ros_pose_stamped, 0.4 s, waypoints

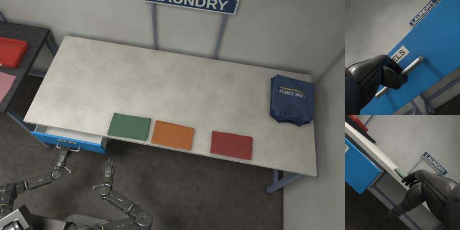R 500 -170 803, 57 10 -82, 81 14 58, 74, tips 12 -4 105, 18 83 106, 3 83 105, -11 83 102, -23 83 88. L 601 180 666, 82 0 -57, -57 1 -82, 0, tips 14 -38 102, 17 -44 104, 6 -38 104, -11 -42 101, -23 -51 92. Base. Camera 103 -617 2467, 45 6 -89, 18 -98 2
right_pose: {position: {x: 0.5000, y: -0.1701, z: 0.8028}, orientation: {x: 0.613, y: 0.730, z: 0.231, w: 0.195}}
right_gripper: {position: 0.0744}
right_thumb: {thumb_x: 0.0121, thumb_y: -0.0042, thumb_z: 0.1046}
right_index: {index_x: 0.0182, index_y: 0.0829, index_z: 0.1056}
right_middle: {middle_x: 0.0030, middle_y: 0.0825, middle_z: 0.1052}
right_ring: {ring_x: -0.0109, ring_y: 0.0830, ring_z: 0.1025}
right_little: {little_x: -0.0234, little_y: 0.0835, little_z: 0.0882}
left_pose: {position: {x: 0.6011, y: 0.1797, z: 0.6662}, orientation: {x: -0.625, y: 0.630, z: -0.324, w: 0.328}}
left_gripper: {position: 0.0000}
left_thumb: {thumb_x: 0.0136, thumb_y: -0.0376, thumb_z: 0.1018}
left_index: {index_x: 0.0165, index_y: -0.0439, index_z: 0.1041}
left_middle: {middle_x: 0.0057, middle_y: -0.0379, middle_z: 0.1040}
left_ring: {ring_x: -0.0106, ring_y: -0.0424, ring_z: 0.1014}
left_little: {little_x: -0.0231, little_y: -0.0510, little_z: 0.0915}
base: {forward: 0.0000, left: 0.0000, turn_left: 0.000}

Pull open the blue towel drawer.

right_pose: {position: {x: 0.4996, y: -0.1704, z: 0.8032}, orientation: {x: 0.613, y: 0.730, z: 0.231, w: 0.195}}
right_gripper: {position: 0.0739}
right_thumb: {thumb_x: 0.0122, thumb_y: -0.0035, thumb_z: 0.1046}
right_index: {index_x: 0.0181, index_y: 0.0829, index_z: 0.1057}
right_middle: {middle_x: 0.0030, middle_y: 0.0823, middle_z: 0.1052}
right_ring: {ring_x: -0.0109, ring_y: 0.0827, ring_z: 0.1024}
right_little: {little_x: -0.0235, little_y: 0.0837, little_z: 0.0884}
left_pose: {position: {x: 0.5596, y: 0.1799, z: 0.6676}, orientation: {x: -0.626, y: 0.628, z: -0.327, w: 0.327}}
left_thumb: {thumb_x: 0.0171, thumb_y: -0.0635, thumb_z: 0.0867}
left_index: {index_x: 0.0164, index_y: -0.0285, index_z: 0.0964}
left_middle: {middle_x: 0.0037, middle_y: -0.0330, middle_z: 0.1015}
left_ring: {ring_x: -0.0102, ring_y: -0.0402, ring_z: 0.1003}
left_little: {little_x: -0.0213, little_y: -0.0475, little_z: 0.0906}
base: {forward: 0.0001, left: 0.0000, turn_left: 0.000}
